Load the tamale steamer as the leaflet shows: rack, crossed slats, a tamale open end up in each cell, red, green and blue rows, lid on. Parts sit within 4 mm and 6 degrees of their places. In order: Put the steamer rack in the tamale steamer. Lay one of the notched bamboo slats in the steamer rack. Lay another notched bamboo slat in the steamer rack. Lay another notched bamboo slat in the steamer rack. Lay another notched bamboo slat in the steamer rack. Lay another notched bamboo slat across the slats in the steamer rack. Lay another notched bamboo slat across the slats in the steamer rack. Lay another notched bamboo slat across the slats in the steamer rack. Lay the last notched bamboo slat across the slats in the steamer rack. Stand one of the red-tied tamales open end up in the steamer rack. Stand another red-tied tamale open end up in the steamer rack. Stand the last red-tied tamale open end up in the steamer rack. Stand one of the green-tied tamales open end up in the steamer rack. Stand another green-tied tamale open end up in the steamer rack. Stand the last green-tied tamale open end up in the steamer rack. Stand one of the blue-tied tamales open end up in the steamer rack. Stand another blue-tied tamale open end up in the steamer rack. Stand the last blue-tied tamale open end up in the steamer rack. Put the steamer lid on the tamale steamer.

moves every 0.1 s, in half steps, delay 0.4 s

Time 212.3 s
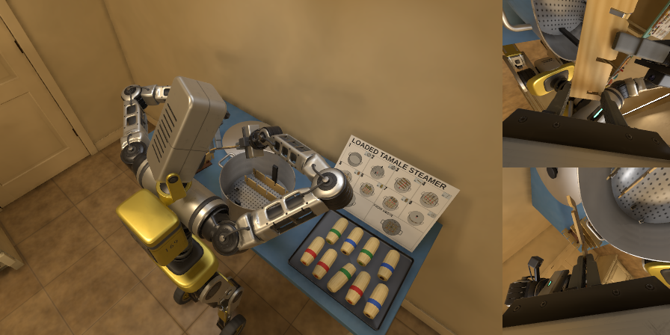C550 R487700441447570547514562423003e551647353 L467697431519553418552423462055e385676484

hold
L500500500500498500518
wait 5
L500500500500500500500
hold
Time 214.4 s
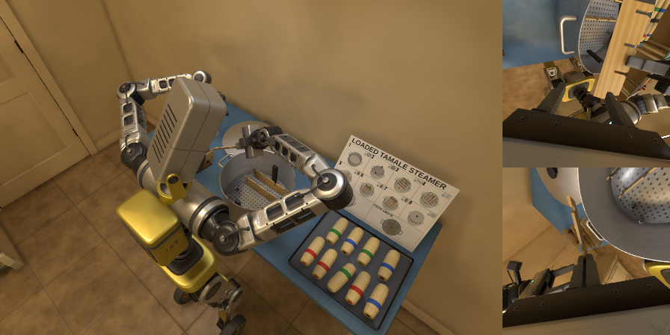C550 R487700441447570547514562423003e551648353 L461698451514577438557442441073e383671482

L487518540535500510500
L487516542535500510500
L489514543533500508500
L487514540533500508500
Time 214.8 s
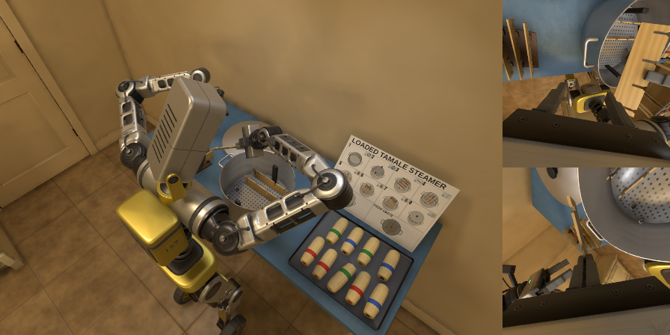C550 R487700441447570547514562423003e551648353 L459702460510591460559462429073e383669482

L487514540531500507500e501486496
L487514540525500506500
L491512531516500503500
L496506513506500501500
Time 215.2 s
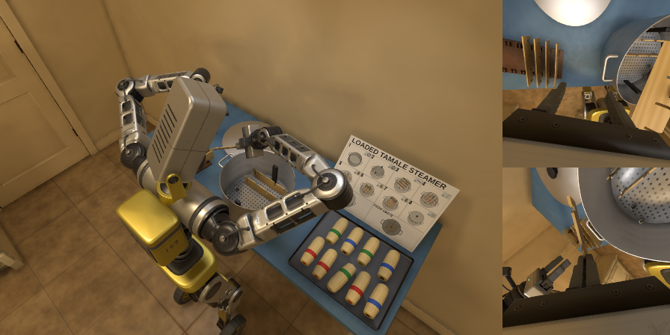C550 R487700441447570547514562423003e551648353 L456705469504599484561485422073e384667482

hold
L500500500
L500500500
R503500496496504501500
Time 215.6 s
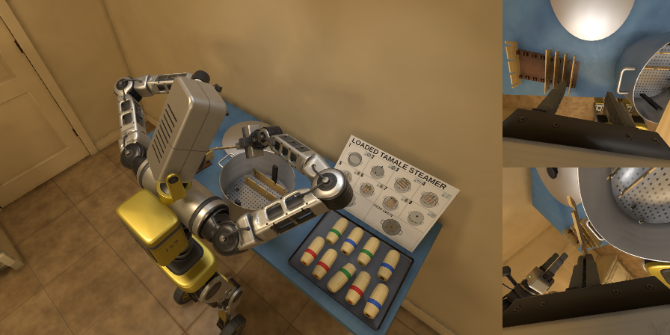C550 R487700441447570547514562423003e551648353 L454708476500600500562500421073e383666481

R508504487488510500500
R511506482480514497500
R511508482474518496500e476462498
R511508482470522495500
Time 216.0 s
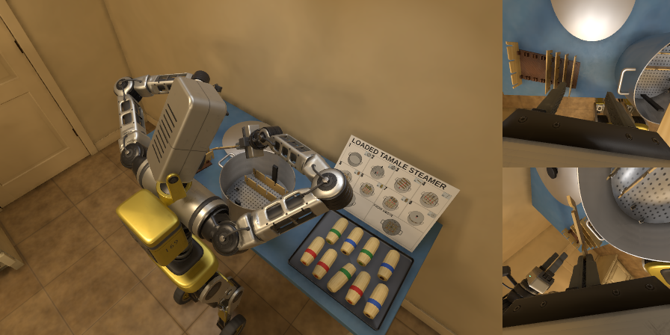C550 R487700440447571547514562423003e551648353 L454708476500600500561500421073e383666481

R511508484472524495500
R511510484472526495500
R513510482473526493500
R511510482475526494500
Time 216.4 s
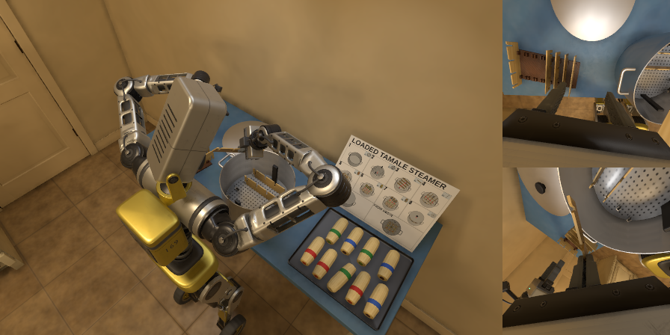C550 R490702436455580540503546411003e546640352 L454708476500600500561500421073e383666481

R511510482477526492500
R511510484477526492500
R511510484477526492500
R511510484477526490500e459470513
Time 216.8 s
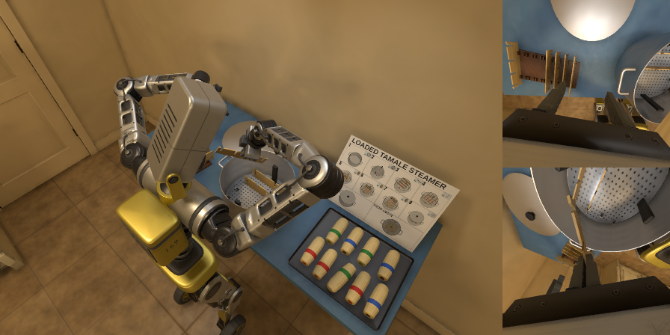C550 R492704432466589531486528405003e540634353 L454708476500600500561500421073e383666481

R511510484478528488500e461474514
R511512484480528488500e473486516
R511514484480528488500e479490517
R511512486482528487500e477488518
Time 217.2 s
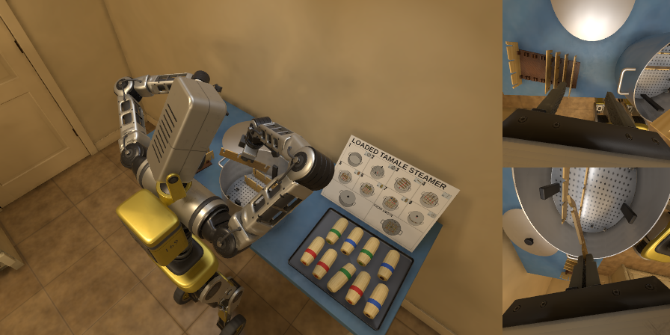C550 R494706429475594522471515405003e536629355 L454708476500600500561500421073e383666481

R510512488482528485500e478492521
R511518486484528485500e486498520
R512526480486526487500e493504519
R512548476490520490500e500508522
